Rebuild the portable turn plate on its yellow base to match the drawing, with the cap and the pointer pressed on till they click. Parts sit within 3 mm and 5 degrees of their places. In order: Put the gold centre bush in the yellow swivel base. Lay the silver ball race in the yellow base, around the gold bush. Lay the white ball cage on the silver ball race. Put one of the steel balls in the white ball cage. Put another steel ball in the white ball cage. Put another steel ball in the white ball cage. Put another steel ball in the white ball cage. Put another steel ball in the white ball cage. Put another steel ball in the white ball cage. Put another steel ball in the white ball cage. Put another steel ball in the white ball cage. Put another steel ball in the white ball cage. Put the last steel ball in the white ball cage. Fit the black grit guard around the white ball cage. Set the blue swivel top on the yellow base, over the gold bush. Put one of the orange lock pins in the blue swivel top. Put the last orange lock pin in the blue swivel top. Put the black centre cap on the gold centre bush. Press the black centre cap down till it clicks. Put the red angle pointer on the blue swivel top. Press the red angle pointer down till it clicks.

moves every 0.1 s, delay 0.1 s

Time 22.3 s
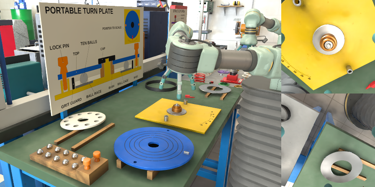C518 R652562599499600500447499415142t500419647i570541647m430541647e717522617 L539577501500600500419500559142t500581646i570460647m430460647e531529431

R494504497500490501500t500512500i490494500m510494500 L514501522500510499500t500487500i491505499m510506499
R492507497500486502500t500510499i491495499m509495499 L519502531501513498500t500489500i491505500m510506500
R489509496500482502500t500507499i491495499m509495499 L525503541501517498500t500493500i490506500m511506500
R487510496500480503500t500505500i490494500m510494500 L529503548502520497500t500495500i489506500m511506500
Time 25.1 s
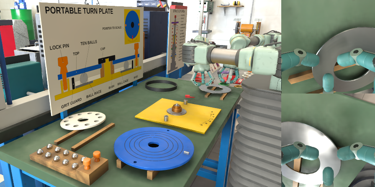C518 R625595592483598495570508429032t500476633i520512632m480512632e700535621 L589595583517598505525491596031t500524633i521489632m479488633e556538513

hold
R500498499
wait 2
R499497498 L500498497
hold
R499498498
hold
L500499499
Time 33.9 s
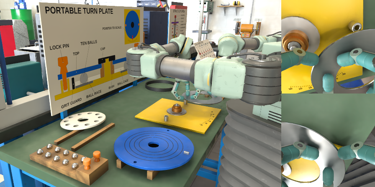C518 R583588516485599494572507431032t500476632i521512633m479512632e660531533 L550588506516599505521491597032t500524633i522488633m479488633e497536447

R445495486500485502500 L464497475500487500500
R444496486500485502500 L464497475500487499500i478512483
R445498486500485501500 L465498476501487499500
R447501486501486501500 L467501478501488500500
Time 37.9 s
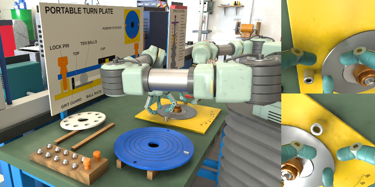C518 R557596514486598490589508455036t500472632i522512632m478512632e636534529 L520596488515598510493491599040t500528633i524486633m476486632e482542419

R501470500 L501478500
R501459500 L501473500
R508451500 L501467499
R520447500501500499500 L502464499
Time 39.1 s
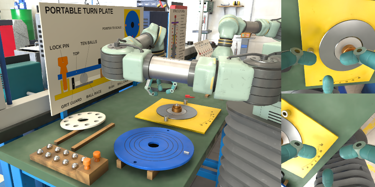C518 R589569516490599493589506455040t500472633i524514633m476513633e664515531 L520576488515598509493492599040t500528633i524486633m476486632e482530420

R572491504502500496500
R572491504502500496500
R572491504502500496500
R572491504502500496500
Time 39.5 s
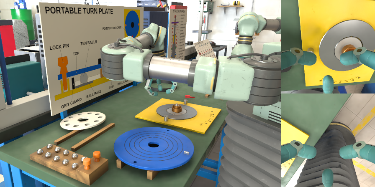C518 R615566518494600496589503455040t500472633i524514633m476513633e691514526 L520576488515598509493492599040t500528633i524486633m476486632e482530420

R569491503502500496500
R565491503502500496500
R555493502
R542494501
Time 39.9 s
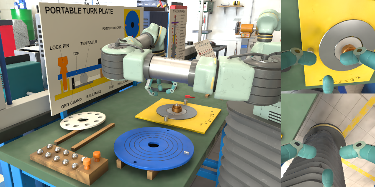C518 R635564519498600498589501455040t500472633i524514633m476513633e706514520 L520576488515598509493492599040t500528633i524486633m476486632e482530420

R528496500501500498500
R515497500
hold
hold
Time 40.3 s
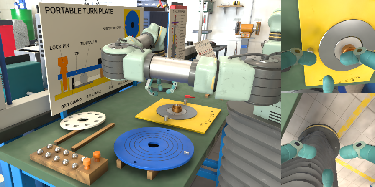C518 R646563519499600499589500455040t500472633i524514633m476513633e715516514 L520576488514599509493492599040t500528633i524486633m476486632e482530420

hold
hold
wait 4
Lt500503502i503498502m497498502
Lt500519508i519489510m481489510
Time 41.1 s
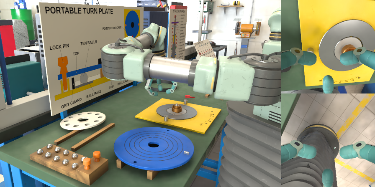C518 R646562520500600500589500455040t500472633i524514633m476513633e715516514 L520576488514599509493492599040t500528633i524486633m476486633e482530420

Lt500551508i546473510m454474510
Lt500569495i560465498m440466498
Lt500554488i552470485m448470485
Lt500531486
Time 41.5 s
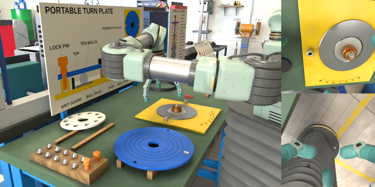C518 R646562520500600500589500455040t500472633i524514633m476513633e715516514 L520576488514599509493492599142t500597635i584451638m416452638e482530420

Lt500512492
hold
hold
L496499498500498500500t500499501i499500500m501500500
L492499498500495500500t500496503i495503504m505503504
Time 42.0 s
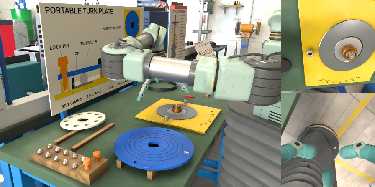C518 R646562520500600500589500455040t500472633i524514633m476513633e715516514 L520576488514599509493492599142t500608627i595445629m405445629e482530420

L485500497499490500500i497502502m503502502
L479501496498486500500t500497502i497502502m503502503
L473501494496482500500t500493505i492505506m509505507
L469502493496479500500t500499501i498501502m503501502
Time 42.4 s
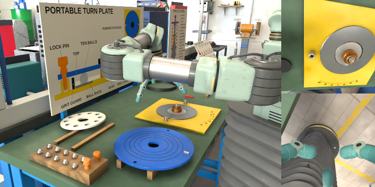C518 R646562520500600500589500455040t500472633i524514633m476513633e715516514 L515577488513599509482493598142t500604630i591447632m409448632e481531417

L467502493496478500500t500496503i494504505m507504505
L466502494496477500500t500503499i503498498m496498497
L465502494496477500500i503498497
R501499499 L465502494496477500500
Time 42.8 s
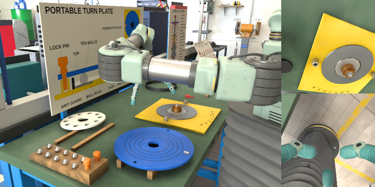C518 R646562520500600500589500455040t500472633i524514633m476513633e715516514 L506578486512599508462497592142t500601633i587450636m414450636e481531414

L465502493496477500500t500501499m498499498
L465502493497476501500
L465502493497476501500
L466502494497476501500
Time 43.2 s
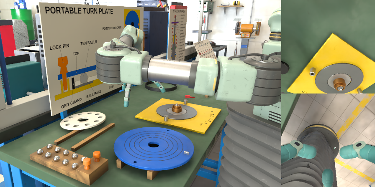C518 R647563520500600500589500455040t500472633i524514633m476513633e716516514 L493579484510599507437501577142t500604631i590448632m410448633e480531411

L466502494497477501500
L466502494497477501500
L465502493497477501500
L465502493497477501500
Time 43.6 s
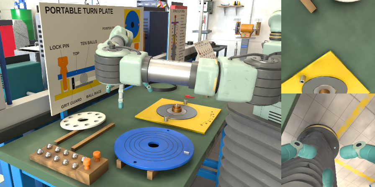C518 R647563520500600500589500455040t500472633i524514633m476513633e716516514 L483580483508600505421503561142t500604631i590448632m410448632e479531410

L465502493497476501500
L466502494498476501500
L466502494498477501500
L466502494498477502500
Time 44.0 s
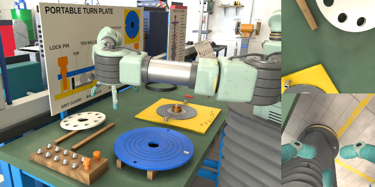C518 R647562520500600500589500455040t500472633i524514633m476513633e716516514 L470581481506600504406504535142t500604631i590448632m410448632e479531410

L466502494497477502500
L466502494498476502500
L466502494498476502500
L466502493498477502500
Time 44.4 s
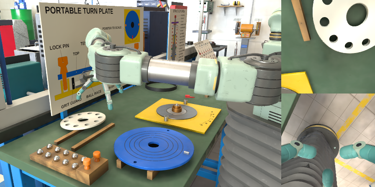C518 R647562520500600500589500455040t500472633i524514633m476513633e716516514 L460582480504600502401503513142t500604631i590448632m410448632e480531411

L466502493498477502500
L466502494498477502500
L469505494499478502500
L473510495499481502500
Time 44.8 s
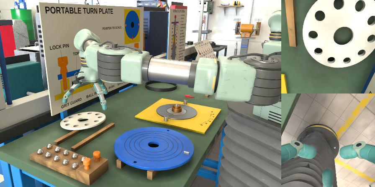C518 R646562520500600500589500455040t500472633i524514633m476513633e716516514 L448583478501600501401502483142t500604631i590448632m410448632e481531416

L480515495499486502500
L488517497500492501500
L495513498500496501500
hold
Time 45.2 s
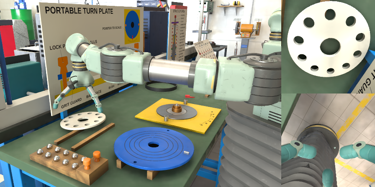C518 R646562520500600500589500455040t500472633i524514633m476513633e716516514 L442587477500600500405500469142t500604631i590448632m410448632e482533419

hold
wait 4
L502499499
hold
hold
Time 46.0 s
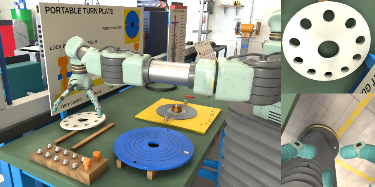C518 R646562520500600500589500455040t500472633i524514633m476513633e716516514 L441590477500600500405500468142t500604631i590448632m410448632e482534419

L502498499
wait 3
L501506499499499498500
L500514499498497496500
L499525499496496494500
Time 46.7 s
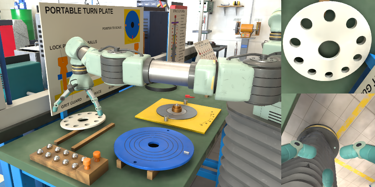C518 R647562519500600500589500455040t500472633i524514633m476513633e716516514 L441591477501600499406501467142t500604631i590448632m410448632e482535420

L499531500495496494500
L500529499496497495500
L501523499
L502514498
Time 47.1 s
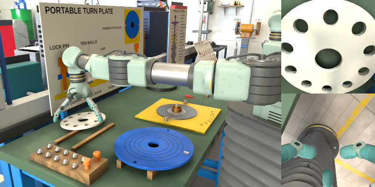C518 R646563520500600500589500455040t500472633i524514633m476513633e716516514 L441600477507600495407505464142t500604631i590448632m410448632e486538429

hold
hold
L502499498t500495504i496503502m504502502
Lt500494505i495503503m505503503
